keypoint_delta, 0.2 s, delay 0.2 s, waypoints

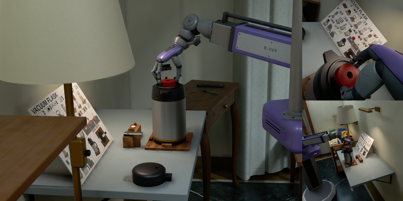R 45 434 1749, -1 100 -1, -97 -1 -23, 55, tips 15 11 122, 24 80 123, 6 80 123, -9 31 79, -18 32 70. Base. Camera 694, -1 28 96, 100 4 0

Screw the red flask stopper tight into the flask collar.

R500501500485500476516500525t500516498i499490500m500491498r501498493l503499493 B500500501
